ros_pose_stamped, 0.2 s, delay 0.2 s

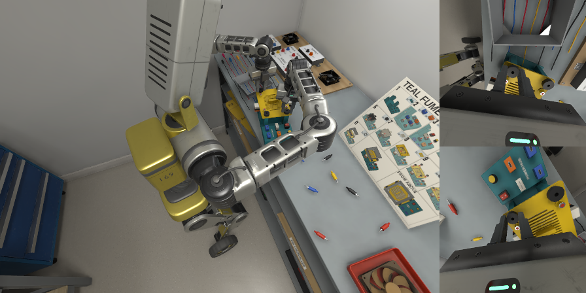R 491 23 955, 0 0 -100, -72 69 0, 24. L 475 200 954, 0 0 -100, 97 -25 0, 23. Base. Camera -1 -421 1640, 18 53 -83, 88 -47 -10
right_pose: {position: {x: 0.4912, y: 0.0235, z: 0.9546}, orientation: {x: -0.391, y: 0.920, z: 0.001, w: 0.001}}
right_gripper: {position: 0.0239}
left_pose: {position: {x: 0.4748, y: 0.2001, z: 0.9544}, orientation: {x: -0.791, y: -0.612, z: 0.000, w: 0.000}}
left_gripper: {position: 0.0231}
base: {forward: 0.0000, left: 0.0000, turn_left: 0.000}

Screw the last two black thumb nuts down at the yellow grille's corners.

right_pose: {position: {x: 0.4911, y: 0.0234, z: 0.9546}, orientation: {x: -0.391, y: 0.920, z: 0.002, w: 0.000}}
right_gripper: {position: 0.0002}
left_pose: {position: {x: 0.4747, y: 0.2000, z: 0.9546}, orientation: {x: -0.907, y: -0.421, z: 0.000, w: 0.001}}
left_gripper: {position: 0.0001}
